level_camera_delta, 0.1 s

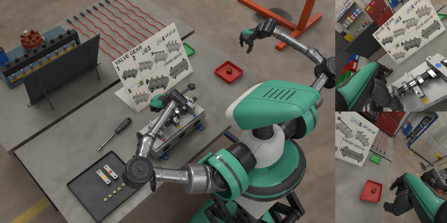R 363 1154 1270, 0 100 0, -43 0 90, 23, tips 15 21 125, 15 73 125, 6 44 74, -10 40 66, -21 39 59. L -43 1197 911, 0 100 0, 69 0 -73, 66, tips 15 9 124, 15 -101 125, 7 -43 74, -10 -40 66, -21 -39 59. Base. Camera 1404, -1 80 61, 100 2 0

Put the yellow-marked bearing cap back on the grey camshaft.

R500500500500500500499t500500500i500500500m500500500r500500500l501500500 L459500466499500500500t500500500i500498499m500500500r500500499l500500500 B500500500
